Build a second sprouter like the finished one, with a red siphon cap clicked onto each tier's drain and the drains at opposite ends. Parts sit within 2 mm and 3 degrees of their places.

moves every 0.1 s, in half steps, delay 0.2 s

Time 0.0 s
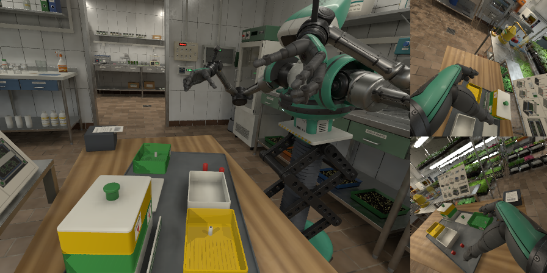C520 R497527485520548415403497475096t515488623i521606624m504606625r487607622l472604602e556552588 L535503358416547474457471585096t515512623i521394624m504394625r487393622l472396602e629517362

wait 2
Li501500500r500511501l500502501
Li502500500m501500500r500542494l502524507
Lm502500500r502564467l506554496
Lr503551448l507561468
Li501500500r502524456l504538454
Lr501504479l502512463
Ll500500483
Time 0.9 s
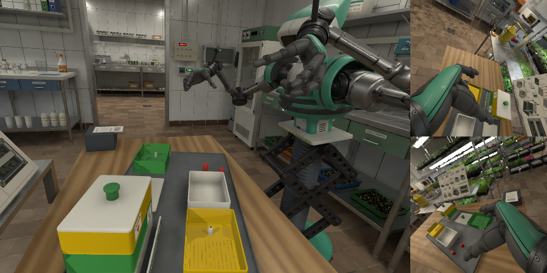C520 R497527485520548415403496475096t515488623i521606624m504606625r487607622l472604602e556552588 L535503358416547474457471585096t515512623i523395624m506394625r490460575l478462577e629517362

Lr500499495l501500494
hold
Lr500500498
Lr500500499e506490500
hold
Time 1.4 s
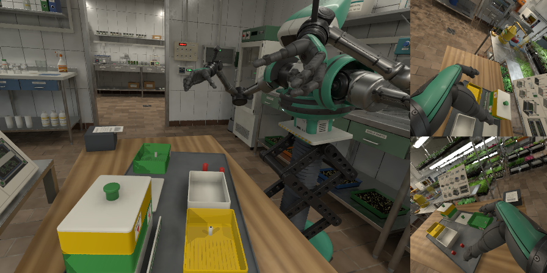C520 R497527485520548415403496475096t515488623i521606624m504606625r487607622l472604602e556552588 L535503358416547474457471585096t515512623i524395624m506394625r490460567l479461559e629517362

hold
L499502503505500502500t500495501i500509501m500506500e504492499
L496508506512500504500t500489501i500514501m500511500
L491518510522500507500t500489501i500514500m500512500
L487520511529500511500t500488500i500511500m500512500
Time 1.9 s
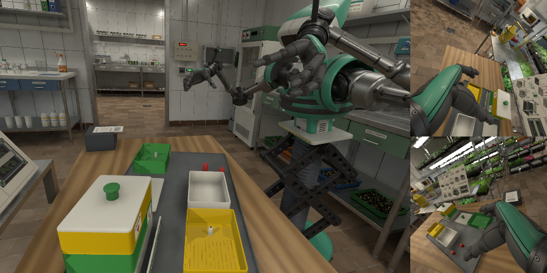C520 R497527485520548415403497475096t515488623i521606624m504606625r487607622l472604602e556552588 L534504359415547476458467584091t515507624i524403626m506399625r490460566l479461559e631515362

L484526514536500511500t500488500i500512500m500512500
L484528514538500512500t500487500i500513500m500512500
L484530514538498512500t500487500i500512500m500512500
L482530515538498512500t500489500i500512500m500512500
L482528515540498512500t500490500i500512500m500512500
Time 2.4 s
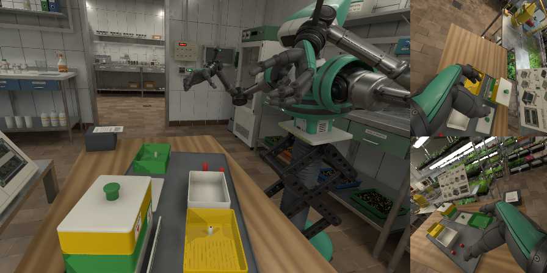C520 R497527485520548415403496475096t515488623i521606624m504606625r487607622l472604602e556552588 L530510362411544487461442571056t515490624i524421625m506417625r490460566l479461559e631517362

L482526515540500512500t500491500i500510500m501512500
L482526515538500512500t500490500m501510500
L481526517538498512500t500491500i500503500m500505500
L481526517539498510500t500496500m500503500
L479524518539500510500m500501500
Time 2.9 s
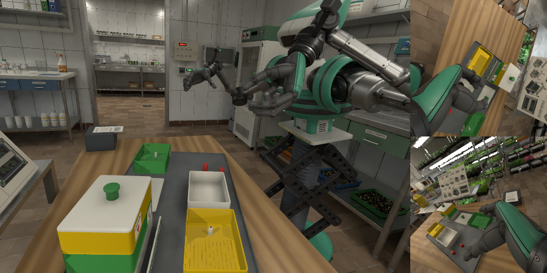C520 R497527485520548415403496475096t515488623i521606624m504606625r487607622l472604602e556552588 L525518367406535501469415543023t515473624i524436625m507435625r490460566l479461559e632521363

L479524518539500510500t500495499i500504499m500505499r500500499
L479524520539498510500t500498500i500500499m500501500
L479524520539498510500t500495499i500502499m500503499
L479524520539500508500t500501500i500498500m500498500
L479522520539500508500i500499501
